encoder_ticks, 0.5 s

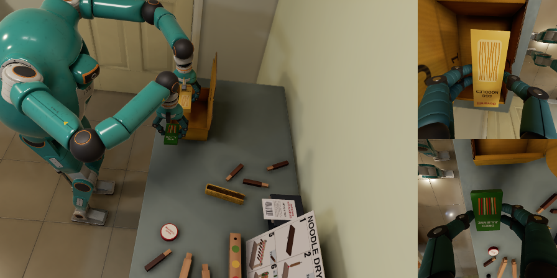R joints 83 61 -55 100 88 -98 55, 496 -211 1002, 7 0 -100, 100 2 7, 44, tips 0 -30 145, 12 30 146, -12 30 147. L joints 95 29 -65 76 82 -95 67, 526 5 973, 8 1 -100, -100 -2 -8, 46, tips 0 32 145, 12 -31 146, -12 -31 146. Torso joints 473. Base. Camera 580 -1001 1956, 4 63 -77, 99 5 10
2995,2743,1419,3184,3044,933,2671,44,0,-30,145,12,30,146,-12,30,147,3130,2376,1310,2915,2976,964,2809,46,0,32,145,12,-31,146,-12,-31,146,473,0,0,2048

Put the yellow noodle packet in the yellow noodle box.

2994,2744,1419,3188,3036,939,2673,29,0,-22,144,12,23,146,-12,24,145,3134,2363,1308,2894,2966,972,2802,31,0,23,143,12,-23,145,-12,-23,145,473,0,0,2048
